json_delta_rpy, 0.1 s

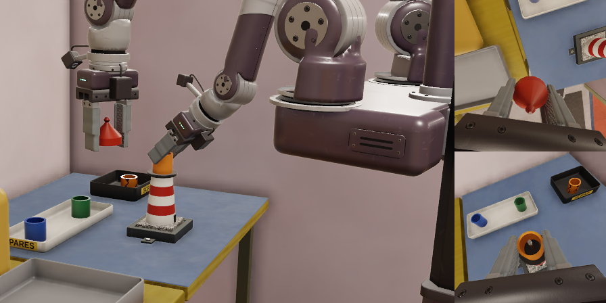R 482 -1 169, 72 3 -69, 3 -100 0, 40. L 434 216 234, 1 0 -100, -19 -98 0, 50. Base. Camera -335 1033 467, 53 -82 -21, -84 -55 5

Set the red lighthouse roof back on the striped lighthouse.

{"right": {"rotation": {"roll": -0.1, "pitch": -0.2, "yaw": 0.0}, "grip": 0.59}, "left": {"grip": 0.42}}
